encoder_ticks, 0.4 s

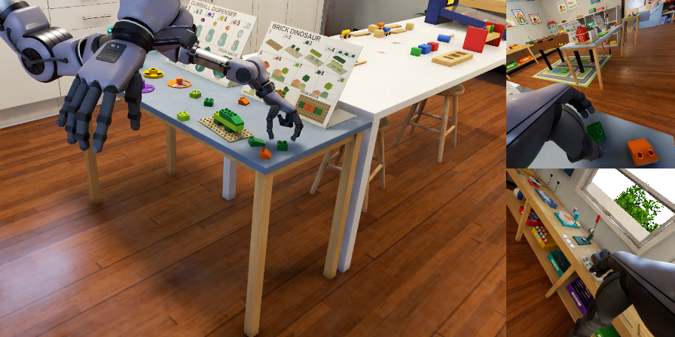R joints 40 -4 75 -51 -107 67, 574 -363 346, -3 -14 -99, 9 -99 14, 96, tips 15 -12 123, 26 105 124, 5 106 125, -16 106 122, -40 102 103. L joints 18 14 61 20 -38 23, 586 378 44, 15 -33 -93, -90 -44 1, 52, tips 15 -13 124, 23 -80 125, 5 -80 125, -11 -40 66, -27 -37 60. Torso joints 621. Base. Camera 1041 -899 677, -34 80 -49, 90 42 6
2502,2003,2905,1469,830,2813,96,15,-12,123,26,105,124,5,106,125,-16,106,122,-40,102,103,2247,2204,2745,2278,1613,2307,52,15,-13,124,23,-80,125,5,-80,125,-11,-40,66,-27,-37,60,621,0,0,2048

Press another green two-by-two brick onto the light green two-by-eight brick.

2503,2003,2905,1470,830,2813,96,15,-12,123,26,105,124,5,106,125,-16,106,122,-40,102,103,2260,2201,2701,2293,1646,2287,45,15,-18,124,23,-75,125,5,-75,125,-11,-40,66,-27,-38,59,621,0,0,2048
